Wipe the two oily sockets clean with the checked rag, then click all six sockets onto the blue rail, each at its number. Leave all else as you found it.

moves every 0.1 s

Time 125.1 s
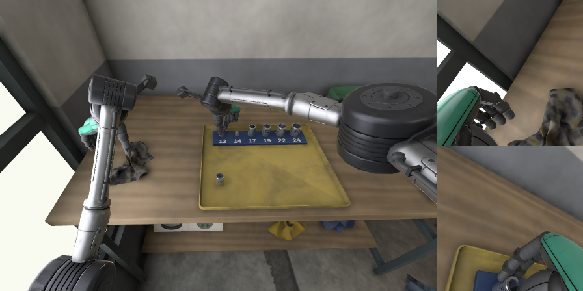C543 R501610386500600500533500594012t514532625i524556626m506562625r490543556l478542551e553540304 L433592347500600500588500452060t515491624i521416626m504415625r488415622l472413609e442595268 E499539

hold
Rt504520493i498489496m500490496
Rt501507498i499496499m500497499
Rt500499500i500501500m500501500
R500498500t500499500i499501500m500501500
Rt500499500i499502500m500502500
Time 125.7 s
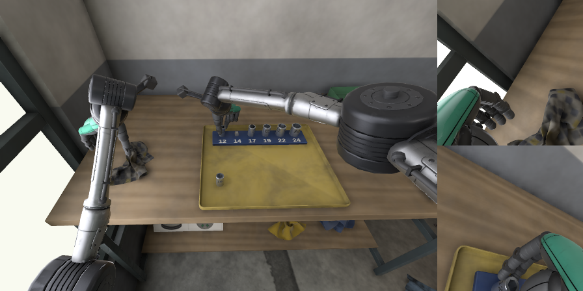C543 R501610386500600500534500594017t514529625i524558626m506563625r490543556l478542551e553540304 L433592347500600500588500452060t515491624i521416626m504415625r488415622l472413609e442595268 E499539

Rt500498500i500502500m500502500
Rt500495500i500507500m500505500r500499501l500499501
Rt500490500i500515499m500510500r500499502l500500503
Rt501490500i500516499m500512500r500498506l500499504
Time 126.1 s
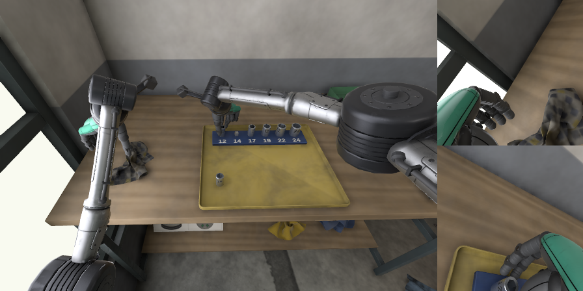C543 R501610386500600500534500594028t514524625i524565626m506569625r490542557l478542552e553540304 L433592347500600500588500452060t515491624i521416626m504415625r488415622l472413609e442595268 E499539

Ri500510499m500508499r500499504l501498506
Rt501498500m501502500r500499507
Rl500499502
Rr500499503l500500502
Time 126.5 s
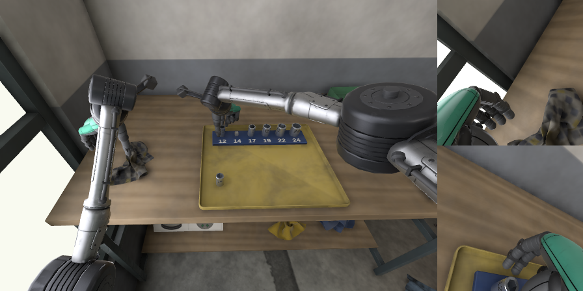C543 R501610386500600500534500594042t515518625i524575625m507575625r490541565l478540558e553540305 L433592347500600500588500452060t515491624i521416626m504415625r488415622l472413609e442595268 E499539

Rr500500502
hold
Rl501499501
R500501500
R500500500
R500498499
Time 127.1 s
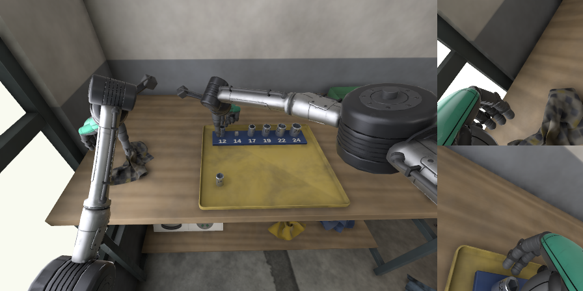C543 R501610386500600500534500594042t515518625i524575625m507575625r490540566l479539560e553540304 L433592347500600500588500452060t515491624i521416626m504415625r488415622l472413609e442595268 E499539

R500489499
R500480498e505486501
R500473491
R499474481
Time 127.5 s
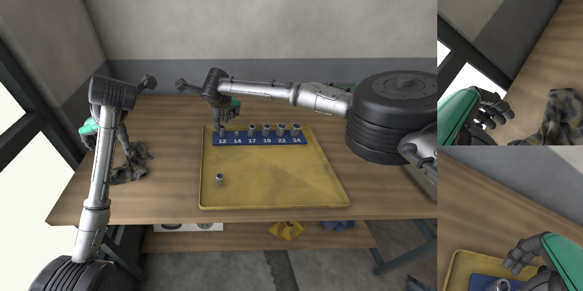C543 R501603385500600501534500594042t515519625i524575625m507575625r490540566l479539560e555535305 L433592347500600500588500452060t515491624i521416626m504415625r488415622l472413609e442595268 E499539

R498482467
R498492455499499500500
R498499449e524489497
R497502446499499499500
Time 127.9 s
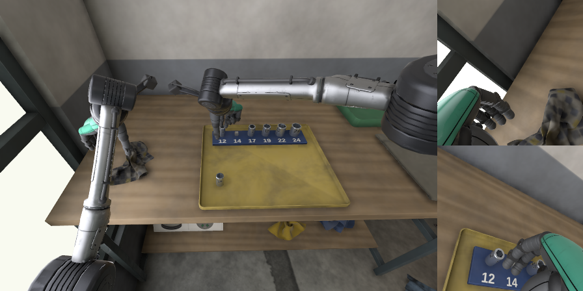C543 R500598368499600501533499594042t515519625i524575625m507575625r490540566l479539560e566530304 L433592347500600500588500452060t515491624i521416626m504415625r488415622l472413609e442595268 E499539

R497503445499498499500
R496503445
R497505448499499500500e509499498
R497508453e504499499
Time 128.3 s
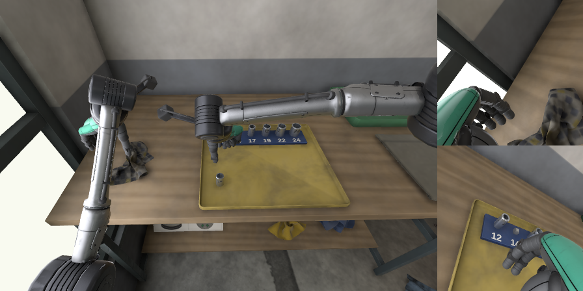C543 R499599345500600501531499595042t515519625i524575625m507575625r490540566l479539560e572529303 L433592347500600500588500452060t515491624i521416626m504415625r488415622l472413609e442595268 E499539

R498509466
R499508479
R500505489
hold
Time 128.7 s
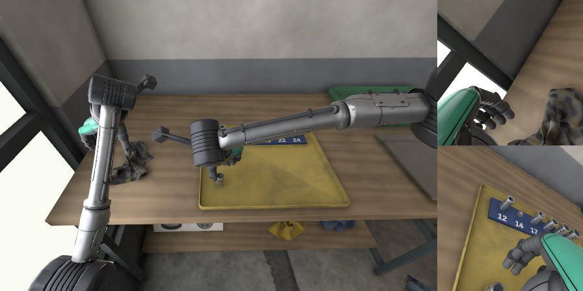C543 R499602335500600501531500595042t515519625i524575625m507575625r490540566l479539560e573529303 L433591347500600500588500452060t515491624i521416626m504415625r488415622l472413609e442595268 E499539

hold
hold
R500504501500503500500t500506500i500496501m500495500
R501509501500507500500
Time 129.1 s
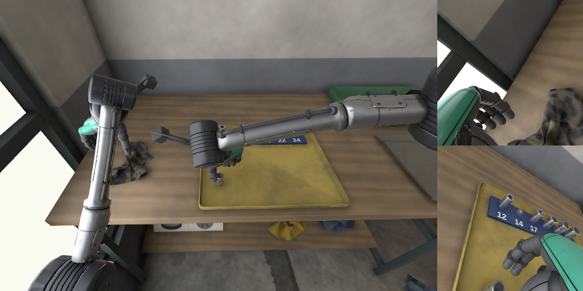C543 R499603335500600500532500595040t515520625i524575625m507574626r490540566l479539560e573530303 L433591347500600500588500452060t515491624i521416626m504415625r488415622l472413609e442595268 E499539

R503517501499510500500t500506500i500495500m500494500
R503523501499510500500t500506500i500493500m500494500
R502524501500507500500t500506500i500493500m500495500
R501520500t499506500i500494500m500494500e493508501
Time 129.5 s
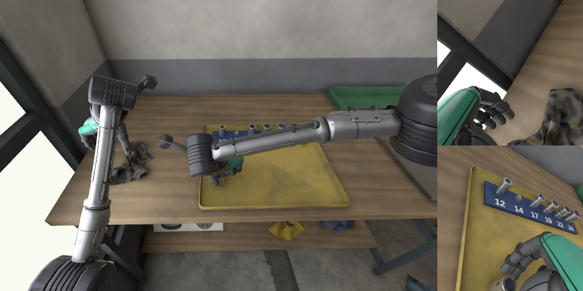C543 R500613335500600499545501590022t516529625i524566626m507566626r490540566l479539560e569536303 L433592347500600500588500452060t515491624i521416626m504415625r488415622l472413609e442595268 E499539

R500512500t499505500i500493500m500494500
R500504500t500506500i500493500m500494500
Rt500501499i500493499m500499499
Rt501507498i499496499m499497499
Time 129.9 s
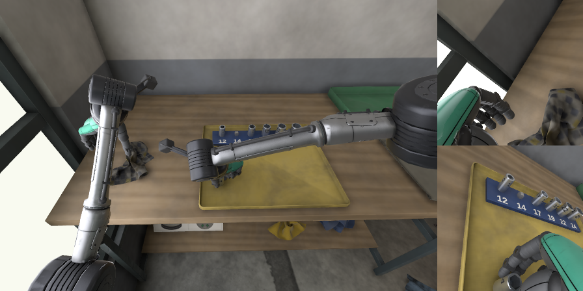C543 R500615335500600500545500590016t515530625i524561626m507562626r490540566l479539560e568536304 L433592347500600500588500452060t515491624i521416626m504415625r488415622l472413609e442595268 E499539

Rt501517495i498493497m499493497r500500497l500501498
Rt502522493i498491497m499491497l501500497
R500499500r500500497l501500497
R500496500i499490496m500491496r500500497l501500497
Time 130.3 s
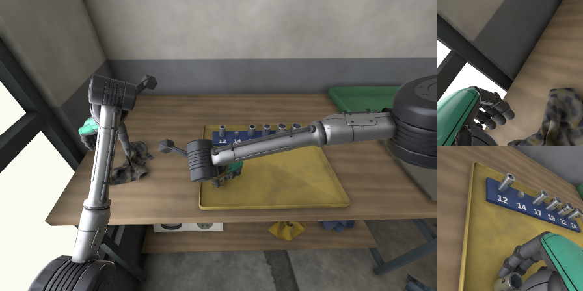C543 R500615335500600500544500590014t514532625i524561626m506561625r490540564l479539557e569536304 L433592347500600500588500452060t515491624i521416626m504415625r488415622l472413609e442595268 E499539

R500487500r500500497
R500477501r500500497l500500498
R502471508r500500497l500500498
R505470517500499500500
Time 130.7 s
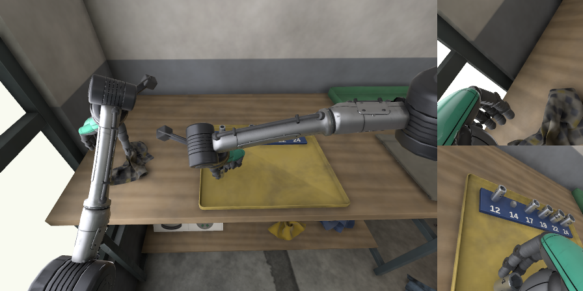C543 R500605338500600500544500590014t514532625i525560625m506561625r490540560l479539554e570533303 L433592347500600500588500452060t515491624i521416626m504415625r488415622l472413609e442595268 E499539

R509477532500498500500t503522492i497489496m499490495r500501497l500501498e507487498
R513487545500498500500t503524491i497488496m499488495l500501498e506490498
R515493552500497500500t504527489i497486495
R516496554500497500500r499501499l500501499
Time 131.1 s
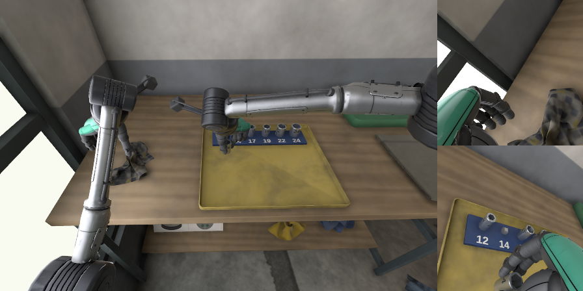C543 R506600357500600499541501591013t515533624i524561625m506561625r490541557l479540552e572530303 L433592347500600500588500452060t515491624i521416626m504415625r488415622l472413609e442595268 E499539

R517496555501497500500m500487494l500501499
R516496554501497500500e492502502
R515499551501497500500t503525490r500501499l500501499e488503503
R513502546501498500500e485507503
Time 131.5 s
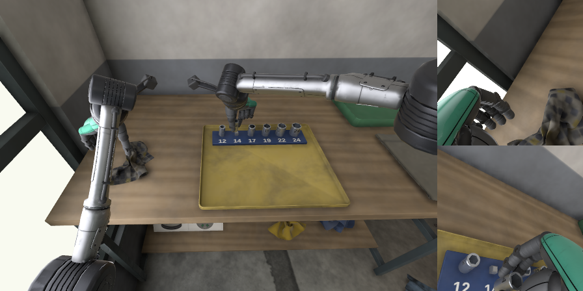C543 R511599376501600499538501593013t515533624i525561625m506561625r490542557l478541551e569531304 L433592347500600500588500452060t515491624i521416626m504415625r488415622l472413609e442595268 E499539

R510504533e487508502
R506504520e491506501
R503503509e496503500
hold
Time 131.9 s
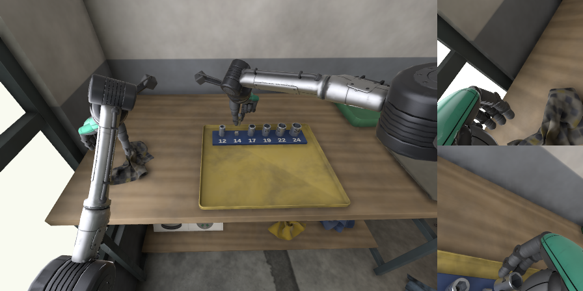C543 R514601387501600499537501593013t515533624i525560625m506561625r490542556l478542551e564533304 L433591347500600500588500452060t515491624i521416626m504415625r488415622l472413609e442595268 E499539

hold
hold
hold
hold
R500505499
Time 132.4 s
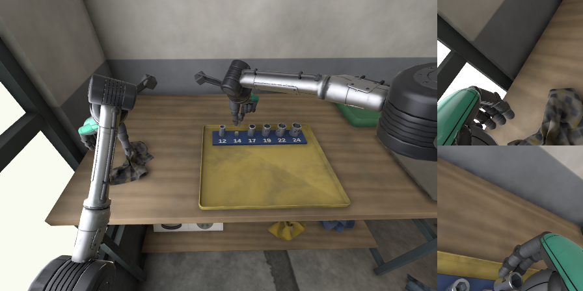C543 R514601387500600500537500593013t515533624i525560625m506561625r490542556l478542551e565533304 L433591347500600500588500452060t515491624i521416626m504415625r488415622l472413609e442595268 E499539

R499510499500501500500
R499516498500502500500
R499519498500502500500
R500517499
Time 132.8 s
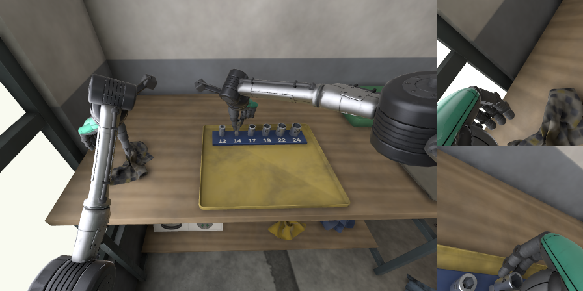C543 R514606386500600499538500592013t515533624i525560625m506561625r490542556l478542551e563537304 L433591347500600500588500452060t515491624i521416626m504415625r488415622l472413609e442595268 E499539

R500513499501501500500
R500509499
R500507499
hold
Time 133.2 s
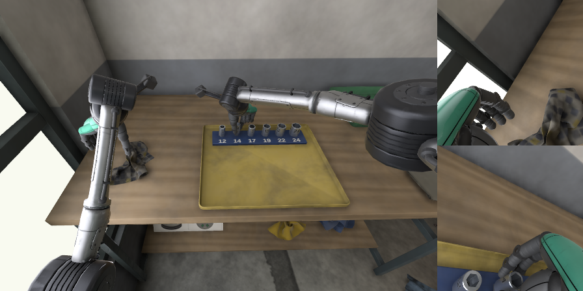C543 R514610387500600501539499592013t515533624i525560625m506561625r490542556l478542551e563539305 L433591347500600500588500452060t515491624i521416626m504415625r488415622l472413609e442595268 E499539

hold
hold
R500504499499497500500
R500502499499493500500
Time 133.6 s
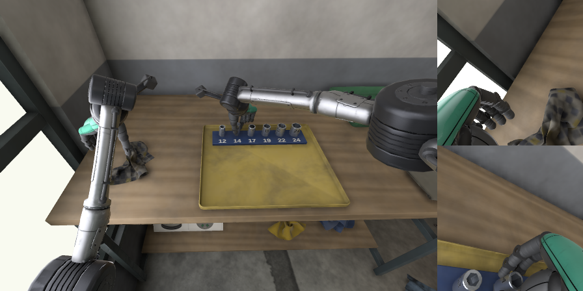C543 R514610386501600501537499593013t515533624i525560625m506561625r490542556l478542551e563538304 L433591347500600500588500452060t515491624i521416626m504415625r488415622l472413609e442595268 E499539

R500501500499484500500
R500501500500475500500e520496497
R500501500500470500500
R500501500500471500500
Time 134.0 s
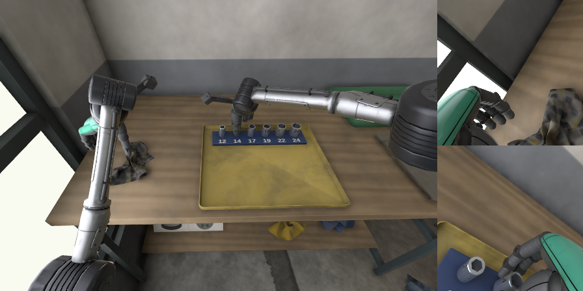C543 R514611386501600500502500600013t514533624i524560625m506561625r490542556l478542551e570538303 L433592347500600500588500452060t515491624i521416626m504415625r488415622l472413609e442595268 E499539

R500503500500481500500
R500505500501491501500
hold
R500503500500499500500
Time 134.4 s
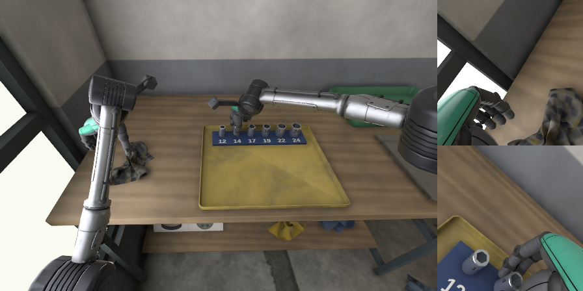C543 R514611386500600501489499599013t514533624i524560625m506561625r490542556l478542551e574539302 L433592347500600500588500452060t515491624i521416626m504415625r488415622l472413609e442595268 E499539

hold
hold
R500505500500501500500
R500509500
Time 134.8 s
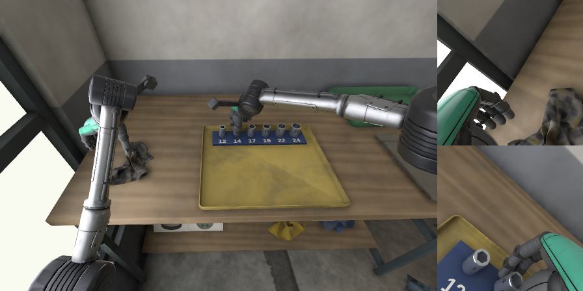C543 R514612386501600501489499599013t514533624i524560625m506561625r490542556l478542551e574539303 L433592347500600500588500452060t515491624i521416626m504415625r488415622l472413609e442595268 E499539

R500511500
R500512500499501500500
R500509500
R500504500
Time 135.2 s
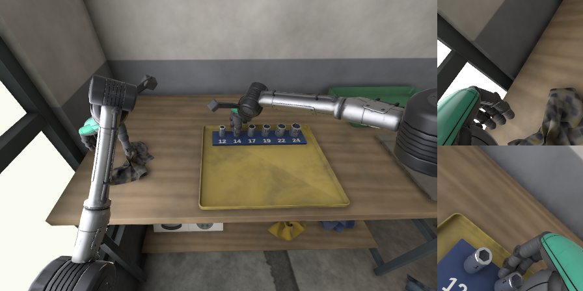C543 R514613386501600501489499599013t514532624i524559625m506561625r490542556l478542551e573540303 L433592347500600500588500452060t515491624i521416626m504415625r488415622l472413609e442595268 E499539

R500500500
R500497500
R500496500t505526490i497486495r500501500
hold
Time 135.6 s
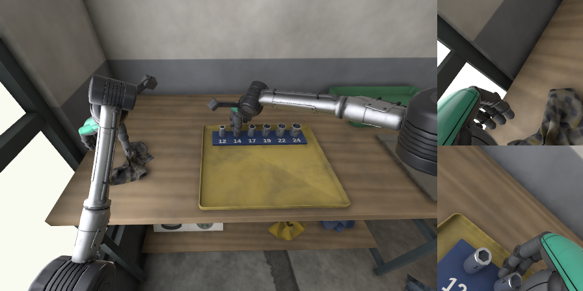C543 R514613386501600500490500599013t514532624i525559625m506561625r490543556l478542551e573539302 L433592347500600500588500452060t515491624i521416626m504415625r488415622l472413609e442595267 E499539

hold
Rt503520493i497489496m500490496
Rt501507498i499496499m500497499
R500498500t500499500i500501500m500501500
Rt500499500i500501500m500501500
Rt500499500i500502500m500502500
Rt500499500i500502500m500502500
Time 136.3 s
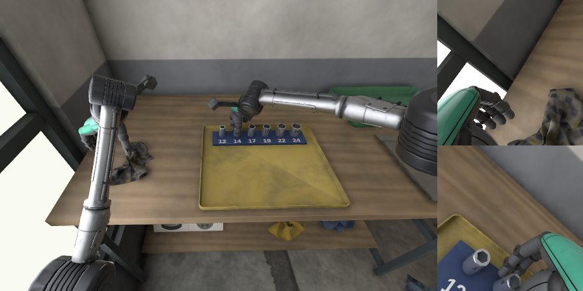C543 R514612386501600500490500599018t514530625i525562626m506563626r490543556l478542551e573539302 L433592347500600500588500452060t515491624i521416626m504415625r488415622l472413609e442595268 E499539

Rt500495499i500506499m500506499r500499501l500499501
Rt501490499i499511499m500511499r500500503
Rt501486500i499515500m500515500r500499504l501498505
Ri499512500m500511500r500499503l501499504
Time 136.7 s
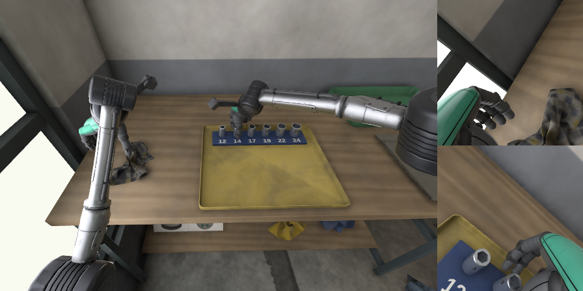C543 R514612386501600500490500599037t515521624i524572625m506574625r490542559l478541552e573539302 L433592347500600500588500452060t515491624i521416626m504415625r488415622l472413609e442595268 E499539

Rr500498506l501499506
Rm500501500
Rr500499505l500499504
Rr500500502
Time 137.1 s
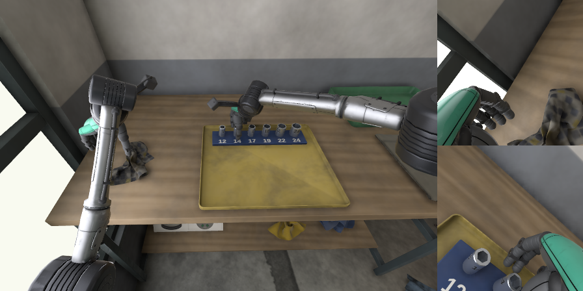C543 R514612386501600500490500599050t515514625i524579625m506579625r490540565l479539559e573539302 L433592347500600500588500452060t515491624i521416626m504415625r488415622l472413609e442595268 E499539

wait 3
R500500500
hold
R500498500
R500494499e500494501
R500483499e503488500
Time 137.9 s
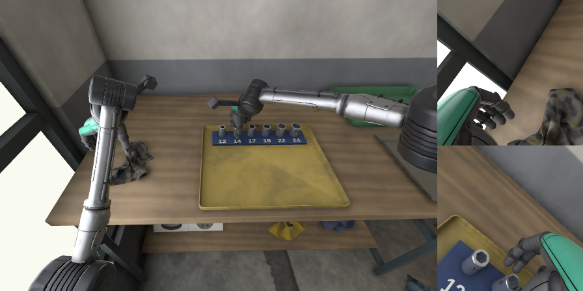C543 R514611386501600500490500599050t515514625i524579625m506579625r490540566l478539560e573538302 L433592347500600500588500452060t515491624i521416626m504415625r488415622l472413609e442595268 E499539

R500472497500502500500e506484499
R501465488500506500500
R503464478500511500500
R505468464500518501500
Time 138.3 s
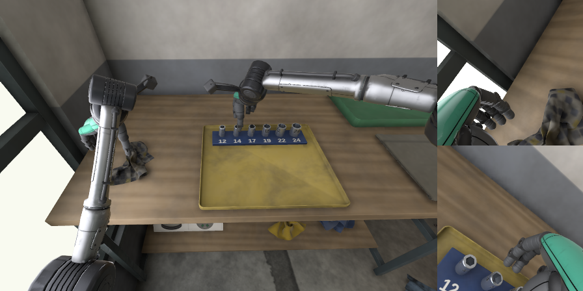C543 R515597380500600501502499600050t515514625i524579625m506579625r490540566l478539560e578531301 L433592347500600500588500452060t515491624i521416626m504415625r488415622l472413609e442595268 E499539

R507475453499523501500e518480492
R508479447499526500500e513481493
R507480446498528500500e508486495
R507481447498527500500e505488496
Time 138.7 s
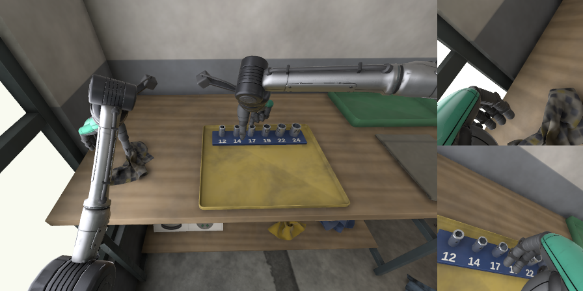C543 R518588361499600501534499594050t515514625i524579625m506579625r490540566l478539560e585523298 L433592347500600500588500452060t515491624i521416626m504415625r488415622l472413609e442595268 E499539

R507483451498525500500e503490497
R506486463499519499500
R503492475499513499500
R501496487
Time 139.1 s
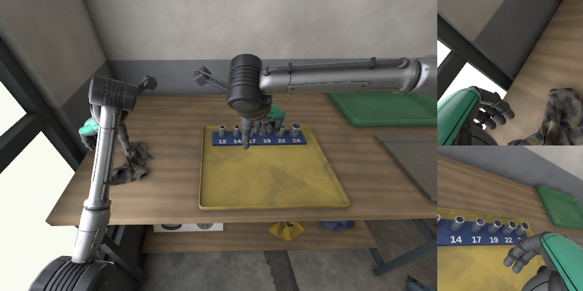C543 R521582344500600502560499580050t515514625i524579625m506579625r490540566l478539560e586521297 L433592347500600500588500452060t515491624i521416626m504415625r488415622l472413609e442595268 E499539

R500499495498502500500
hold
R500500500
hold
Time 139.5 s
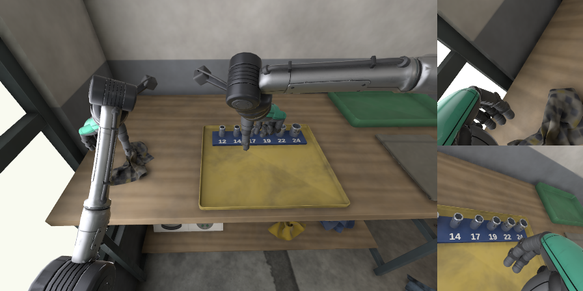C543 R521582344500600500561500580050t515514625i524579625m506579625r490540566l478539560e586521297 L433592347500600500588500452060t515491624i521416626m504415625r488415622l472413609e442595268 E499539

hold
hold
hold
hold
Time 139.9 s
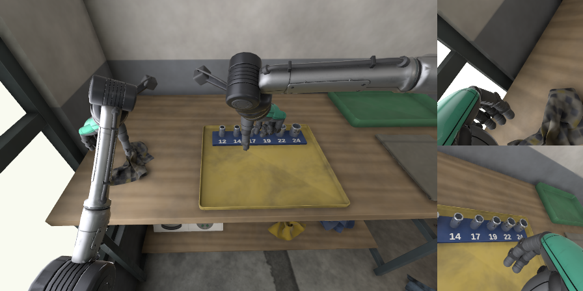C543 R521582344500600500561500580050t515514625i524579625m506579625r490540566l478539560e586521297 L433592347500600500588500452060t515491624i521416626m504415625r488415622l472413609e442595268 E499539

hold
hold
hold
hold
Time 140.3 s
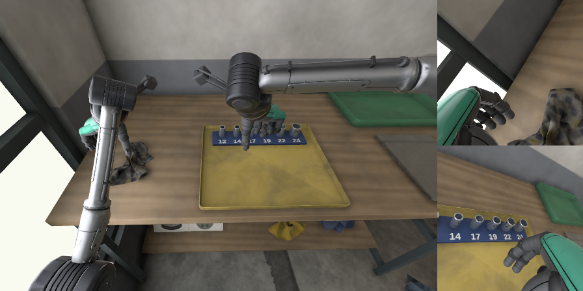C543 R521582344500600500561500580050t515514625i524579625m506579625r490540566l478539560e586521297 L433592347500600500588500452060t515491624i521416626m504415625r488415622l472413609e442595268 E499539

done
